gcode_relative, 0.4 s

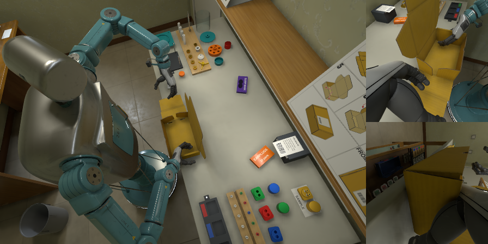R 391 -124 24, 74 -1 -67, 2 100 0, 62, tips 15 8 125, 21 86 125, 4 85 125. L 344 206 167, -58 -8 -81, -63 67 39, 69, tips 15 -5 124, 21 -89 125, 4 -88 125. Base. Camera 388 -440 993, 1 47 -88, 96 -26 -13

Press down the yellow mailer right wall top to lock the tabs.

T1 G91 G1 X-0.7 Y0.1 Z19.2 A0.0 B0.0 C0.0 S62.7
T2 G91 G1 X-16.6 Y27.7 Z-13.3 A8.1 B17.4 C36.4 S69.4
